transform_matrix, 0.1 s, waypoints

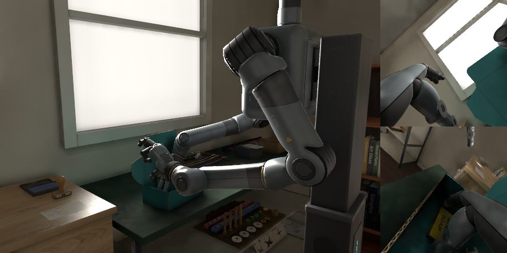R 505 26 820, 0 0 -100, -5 100 0, 83, tips 17 -3 123, 28 96 125, 6 96 125, -13 40 66. L 454 192 1015, 92 -7 -39, -39 4 -92, 96, tips 17 13 122, 29 -104 124, 6 -107 125, -13 -41 67. Base. Camera -291 869 1296, 63 -76 -16, -77 -63 0
right matrix: -0.999 -0.045 0.003 0.505 -0.045 0.999 -0.001 0.026 -0.003 -0.001 -1.000 0.820; gripper: 0.083; thumb: 0.017 -0.003 0.123; index: 0.028 0.096 0.125; middle: 0.006 0.096 0.125; ring: -0.013 0.040 0.066
left matrix: -0.080 -0.385 0.919 0.454 -0.997 0.045 -0.068 0.192 -0.015 -0.922 -0.387 1.015; gripper: 0.096; thumb: 0.017 0.013 0.122; index: 0.029 -0.104 0.124; middle: 0.006 -0.107 0.125; ring: -0.013 -0.041 0.067
base: 0.000 0.000 0.000

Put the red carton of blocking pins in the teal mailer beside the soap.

right matrix: -0.999 -0.036 0.003 0.505 -0.036 0.999 0.000 0.026 -0.003 0.000 -1.000 0.840; gripper: 0.072; thumb: 0.017 0.003 0.123; index: 0.027 0.090 0.125; middle: 0.006 0.091 0.125
left matrix: -0.088 -0.394 0.915 0.453 -0.996 0.055 -0.073 0.192 -0.021 -0.917 -0.397 1.016; thumb: 0.017 0.013 0.121; index: 0.029 -0.106 0.124; middle: 0.006 -0.107 0.124; ring: -0.013 -0.041 0.066
